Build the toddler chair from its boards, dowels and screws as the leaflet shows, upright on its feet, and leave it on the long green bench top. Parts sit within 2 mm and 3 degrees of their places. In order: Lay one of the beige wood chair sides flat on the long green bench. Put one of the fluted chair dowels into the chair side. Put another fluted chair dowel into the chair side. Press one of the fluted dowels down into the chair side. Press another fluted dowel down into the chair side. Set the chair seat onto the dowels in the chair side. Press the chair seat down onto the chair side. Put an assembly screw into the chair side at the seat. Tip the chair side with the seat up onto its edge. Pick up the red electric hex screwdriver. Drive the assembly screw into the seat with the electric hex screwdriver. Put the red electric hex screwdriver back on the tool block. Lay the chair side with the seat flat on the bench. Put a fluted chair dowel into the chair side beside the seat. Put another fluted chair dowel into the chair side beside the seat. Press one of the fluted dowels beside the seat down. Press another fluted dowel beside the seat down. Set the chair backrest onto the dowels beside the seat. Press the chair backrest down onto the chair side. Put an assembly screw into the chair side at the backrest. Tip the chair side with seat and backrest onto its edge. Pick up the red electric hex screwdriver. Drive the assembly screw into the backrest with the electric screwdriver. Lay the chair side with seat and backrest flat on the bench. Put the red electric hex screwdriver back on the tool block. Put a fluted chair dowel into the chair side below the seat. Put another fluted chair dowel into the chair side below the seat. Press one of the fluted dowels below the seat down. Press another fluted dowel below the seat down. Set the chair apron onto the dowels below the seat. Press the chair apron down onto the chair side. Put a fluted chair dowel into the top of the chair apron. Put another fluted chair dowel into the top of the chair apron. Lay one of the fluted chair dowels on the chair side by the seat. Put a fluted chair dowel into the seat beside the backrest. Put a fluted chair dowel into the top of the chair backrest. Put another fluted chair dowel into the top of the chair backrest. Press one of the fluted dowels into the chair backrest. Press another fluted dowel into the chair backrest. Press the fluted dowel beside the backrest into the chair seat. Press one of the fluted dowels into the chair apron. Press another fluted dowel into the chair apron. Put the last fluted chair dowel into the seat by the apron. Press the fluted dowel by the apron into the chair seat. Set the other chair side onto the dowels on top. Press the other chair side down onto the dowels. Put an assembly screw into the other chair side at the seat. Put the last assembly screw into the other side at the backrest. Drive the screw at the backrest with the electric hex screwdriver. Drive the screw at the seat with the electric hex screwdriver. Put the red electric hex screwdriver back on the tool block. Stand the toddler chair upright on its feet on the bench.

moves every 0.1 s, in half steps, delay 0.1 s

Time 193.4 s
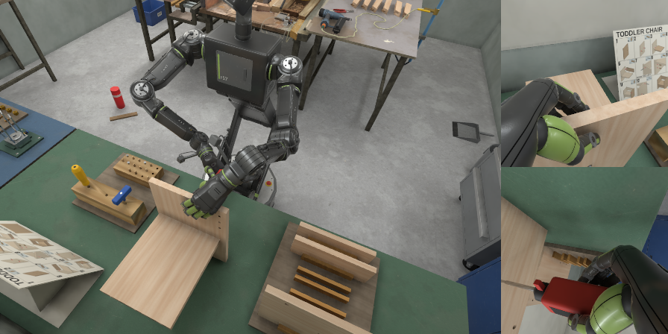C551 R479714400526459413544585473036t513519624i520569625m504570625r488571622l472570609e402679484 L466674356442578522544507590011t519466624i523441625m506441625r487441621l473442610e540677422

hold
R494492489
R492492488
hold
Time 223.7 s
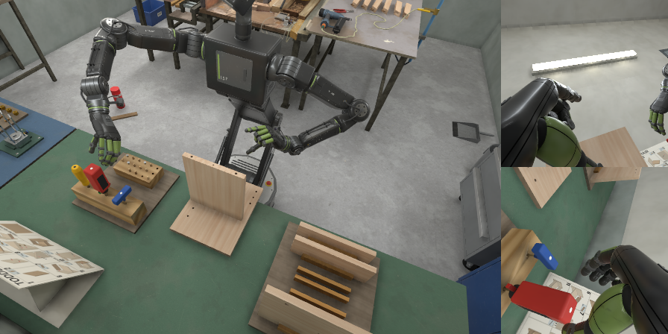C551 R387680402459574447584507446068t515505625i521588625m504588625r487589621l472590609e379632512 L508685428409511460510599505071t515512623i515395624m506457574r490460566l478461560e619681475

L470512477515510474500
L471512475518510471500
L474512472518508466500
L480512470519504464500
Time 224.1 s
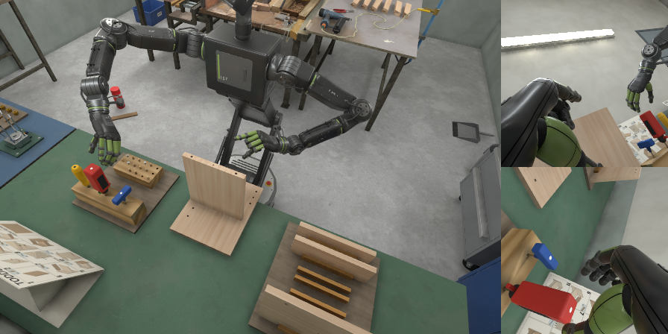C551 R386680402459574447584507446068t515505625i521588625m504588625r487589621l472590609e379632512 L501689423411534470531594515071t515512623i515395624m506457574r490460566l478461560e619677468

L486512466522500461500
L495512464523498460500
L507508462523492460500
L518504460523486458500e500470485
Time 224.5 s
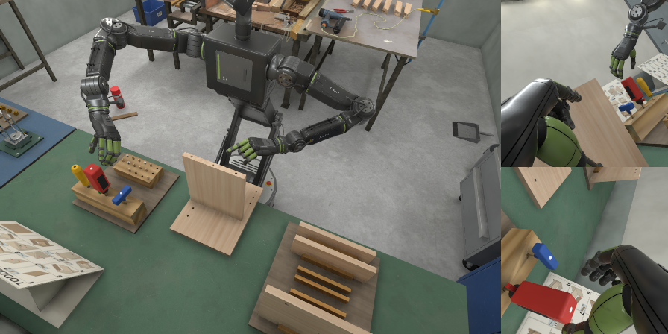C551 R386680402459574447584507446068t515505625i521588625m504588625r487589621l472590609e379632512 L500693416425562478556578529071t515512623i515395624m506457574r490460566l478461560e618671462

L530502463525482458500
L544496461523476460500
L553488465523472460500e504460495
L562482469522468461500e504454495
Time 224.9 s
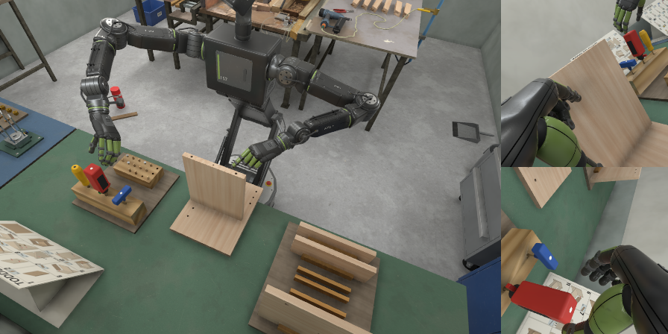C551 R386680402459574447584507446068t515505625i521588625m504588625r487589621l472590609e379632512 L508695407451585482570551550071t515512623i515395624m506457574r490460566l478461560e618663459

L569478474520464465500
L575474480517462468500
L578468488516462472500
L580464493515460474500e506472511
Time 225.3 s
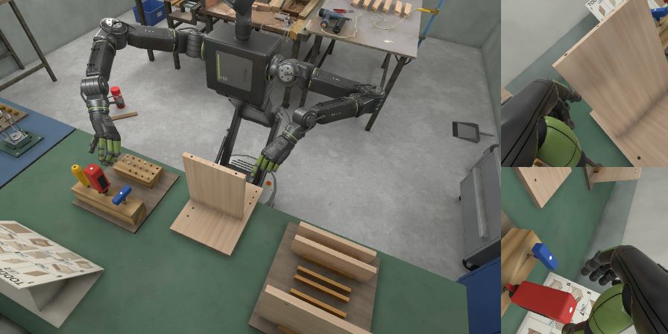C551 R386680402459574447584507446068t515505625i521588625m504588625r487589621l472590609e379632512 L524690402478597487563524574071t515512623i515395624m506457574r490460566l478461560e618654460

L580464500513460477500e506480513
L575466506510462480500e507484516
L569468510509464482500e506488513
L563470515509468484500e503492510
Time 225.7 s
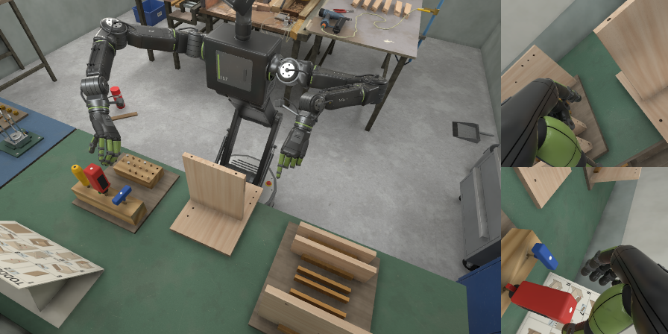C551 R387680402459574447584507446068t515505625i521588625m504588625r487589621l472590609e379632512 L542683402497600492541509591071t515512623i515395624m506457574r490460566l478461560e620647464

L554472515507472488500e503494510
L544476513506476491500e501496507
L533480513505480493500e502496505
L525486512503486493500e503500503
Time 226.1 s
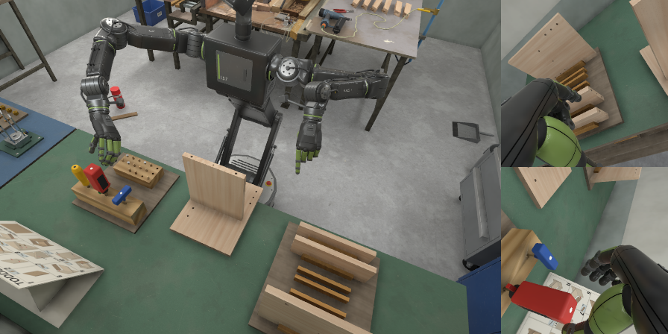C551 R387680402459574447584507446068t515505625i521588625m504588625r487589621l472590609e379632512 L553678404506600497522501598071t515512623i515395624m506457574r490460566l478461560e621645467

L516492509501492496500e498502499
Le500502500
L501496503
hold
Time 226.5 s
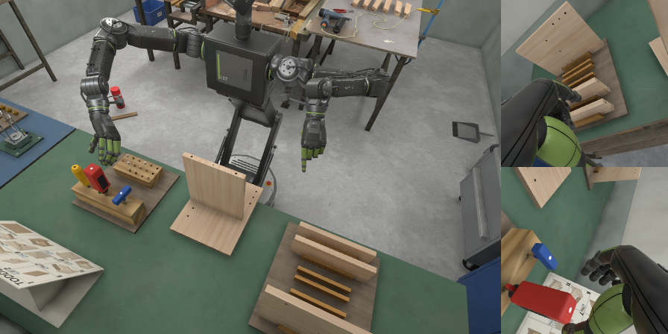C551 R387680402459574447584507446068t515505625i521588625m504588625r487589621l472590609e379632512 L556677406508600499516500599071t515512623i515395624m506457574r490460566l478461560e622644468

hold
L461512501499506497500t500494501i500503501
L420524500499512497500t500484501i500511501
L400532501499514497500t500485501i500511501e422624378
L397530504499516497500t500488500i500513500e414590398
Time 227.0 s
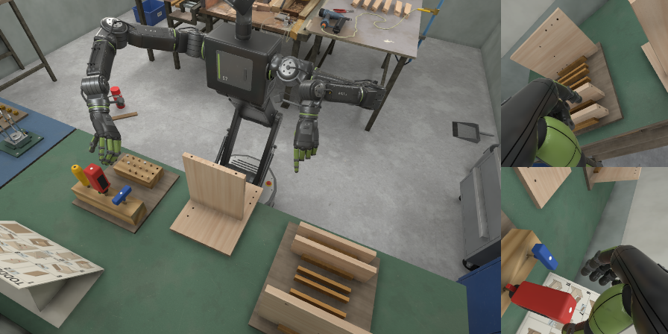C551 R387680402459574447584507446068t515505625i521588625m504588625r487589621l472590609e379632512 L548679405509600498521500598061t515505624i515400625m506457574r490460566l478461560e617656457

L399526511497518497500t500487500i500512500
L400524518497522497500t500486500i500513500
L400526523497524497500t500487500i500512500e427526445
L402528525497526497500t500490500i500512500e428518454
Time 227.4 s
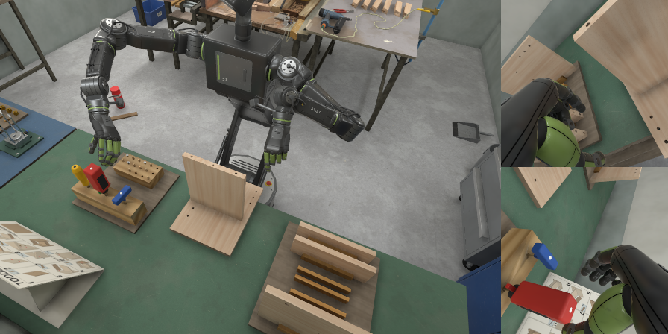C551 R386680402459574447584507446068t515505625i521588625m504588625r487589621l472590609e379632512 L527685406511599495534501594035t515487624i515417625m506457574r490460566l478461560e598672438

L403526526497528497500t500492500i500512500e426524459
L403526526497530497500t500492500i500512500
L405526527495530496500t500494500i500505500
L405526527494530498500t500496499i500505499m500500499r500500499l500500499
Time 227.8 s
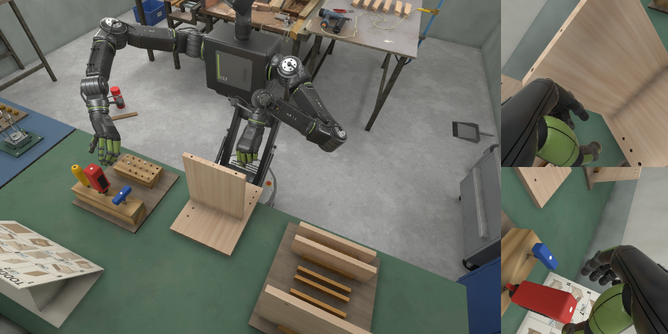C551 R386680402459574447584507446068t515505625i521588625m504588625r487589621l472590609e379632512 L505692411512599491553501585016t515475625i515432626m506457574r490460566l478461560e581677429

L405526528496530499500t500498500i500504500m500499500r500500499l501500500
L406526529497530497500t500499500i500503500
L407526527497528497500t500496499i500504499m500500498r500500498l500500498
L405526527496528499500t500499500i500501500m500500501r500500501l500500501
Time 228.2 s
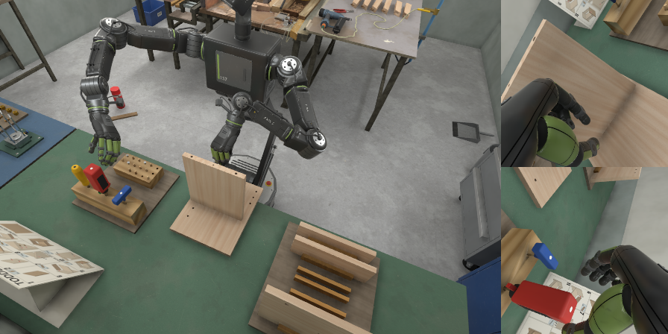C551 R386680402459574447584507446068t515505625i521588625m504588625r487589621l472590609e379632512 L485698417513598485570502571010t515471624i516437625m506456574r490460566l479461559e564682424

L406528525496530499500t500496499i500504499m500500499r500500499l500500499
L406528525497528497500t500501500i500499500m500500501r500500501l500500501e430502498
L407526521496526499500t500496499i500504499m500500499r500500499l500500499e430502502
L406526514496522499500t500501500i500499500m500500501r500500501l500500501
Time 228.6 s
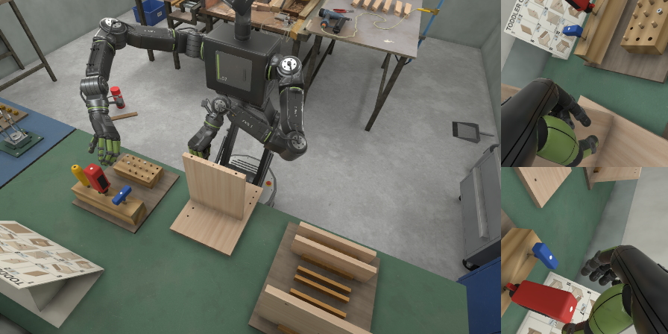C551 R386680402459574447584507446068t515505625i521588625m504588625r487589621l472590609e379632512 L464704422512597481584501555005t515468624i516440625m506456573r490460565l479461559e547684424

L406530508498518499500t500497500i500503500m500500499r500500499l500500499
L407530501498516499500i500502500m500500497r500500497l501500498
L407530495497512501500t500497500
L407530491499508502500t499502501i499496501m500500502r500500502l500500502
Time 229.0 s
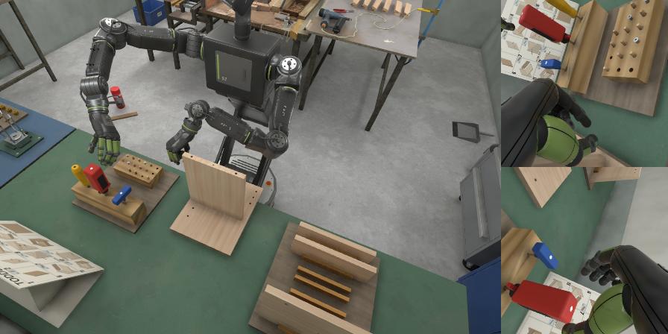C551 R386680402459574447584507446068t515505625i521588625m504588625r487589621l472590609e379632512 L442710423511597477591499542002t515466623i516442625m506456572r490460564l479461558e531685426

L409530485499506502500r500500502l500500502
L410532483499506502500t500503501r500500502e426488528
L409532485499506502500m500500501r500500501l500500501e425468526
L413528485499504502500i500499500e423452525
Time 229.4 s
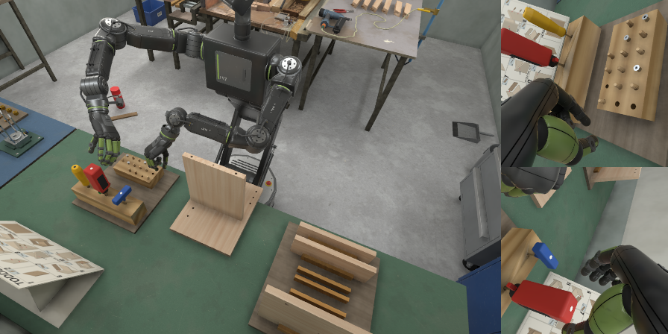C551 R386680402459574447584507446068t515505625i521588625m504588625r487589621l472590609e379632512 L422718421510597476593499536006t515468624i515438625m506456574r490460565l479461559e515684432

L444516488e449464519
L483502495499500504500
L503498497
hold
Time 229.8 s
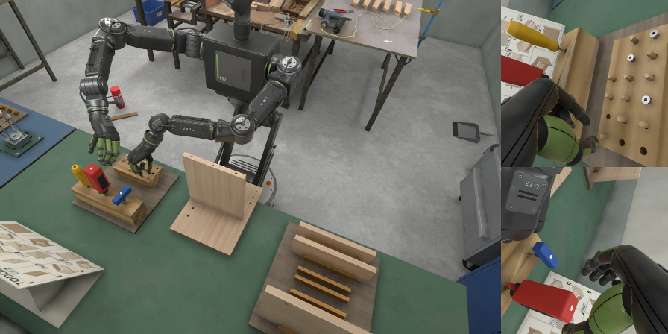C551 R386681402459574447584507446068t515505625i521588625m504588625r487589621l472590609e379632512 L408722419510596476594499534007t515469625i515438625m506456574r490460566l478461560e504676435

hold
L506510500e501498498
L512524498e509496493
L512526496e509500495
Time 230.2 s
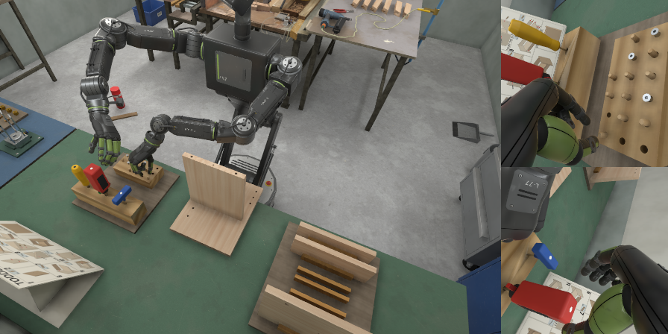C551 R386680402459574447584507446068t515505625i521588625m504588625r487589621l472590609e379632512 L409723419509597476594500534007t515469625i515438625m506456574r490460566l478461560e505677435

L510522497
L506512500
L504504501
hold
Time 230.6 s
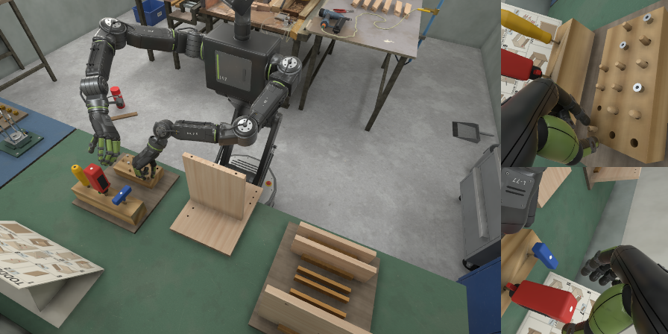C551 R386680402459574447584507446068t515505625i521588625m504588625r487589621l472590609e379632512 L411728418509597476594500534007t515469625i515438625m506456574r490460566l478461560e506677434

hold
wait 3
L504496500
hold
hold
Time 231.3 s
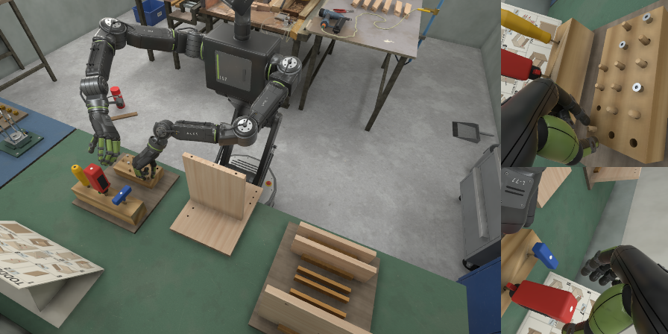C551 R386680402459574447584507446068t515505625i521588625m504588625r487589621l472590609e379632512 L411728418509597476594500534007t515469625i515438625m506456574r490460566l478461560e506677434

hold
L501498503
L500500506t500494500i500505500
hold
L501498503t500494500i501505500
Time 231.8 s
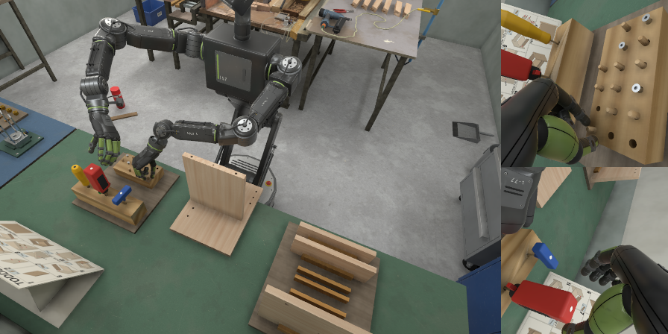C551 R386680402459574447584507446068t515505625i521588625m504588625r487589621l472590609e379632512 L410729418509597476594500534003t515466625i516440626m506456574r490460566l478461560e506678434

Lt500494500i501505500
Lt500494500i500505500
Lt501495498i501504498m500500499l500500499
Lt501494497i501506497m500500497r500500497l501500497
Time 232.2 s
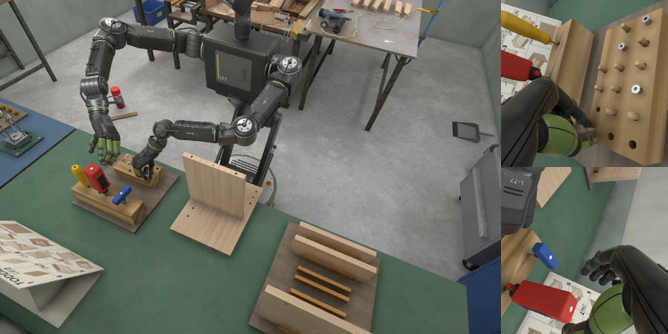C551 R386680402459574447584507446068t515505625i521588625m504588625r487589621l472590609e379632512 L410728418509597476594500534000t514462626i516443627m506456574r490460566l478461560e506677434

hold
Lm500500497r500500497l501500497
Lm500500497r500500497
hold
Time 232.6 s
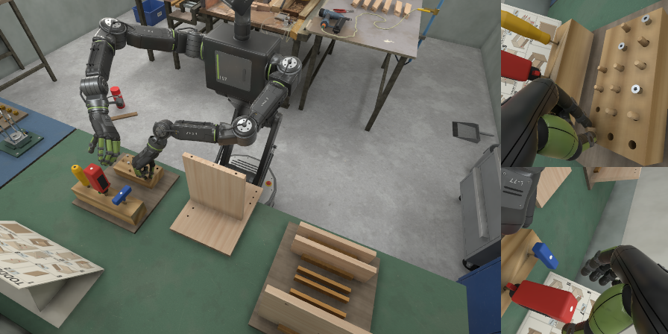C551 R386680402459574447584507446068t515505625i521588625m504588625r487589621l472590609e379632512 L410729418509597476594500534000t515462624i516444625m506456571r490460563l479461556e506678434

Lm500500497r500499498l500499498
hold
hold
Lm500500499r499499499l500499499
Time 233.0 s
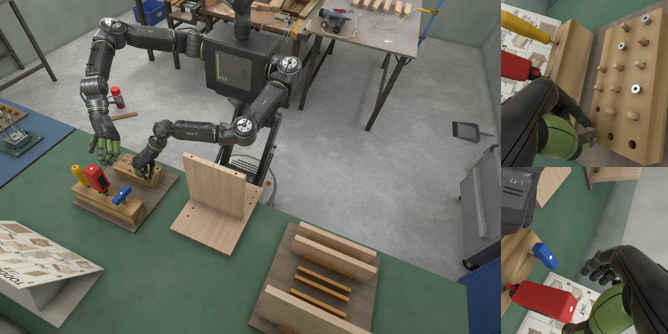C551 R386680402459574447584507446068t515505625i521588625m504588625r487589621l472590609e379632512 L410729418509597476594500534000t515462624i516444625m506456568r491459560l479460554e506678434

hold
hold
L504490501
L504486501e497486497
